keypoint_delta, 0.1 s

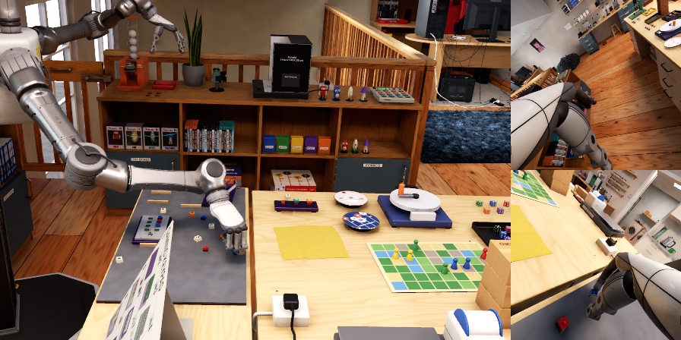R -28 769 1282, 4 100 -7, 53 -8 -85, 0, tips 18 39 122, 19 63 123, 7 47 73, -10 44 65. L -346 366 2176, 0 100 0, -93 0 -37, 104, tips 9 10 133, 25 -112 135, 6 -113 135, -11 -113 131. Base. Camera 804, 1 37 93, 100 -4 0

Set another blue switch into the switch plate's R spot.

R454485522504499493504499504t501507497i501494498m500501498r499501498 L498499499501500501501500501 B500500500
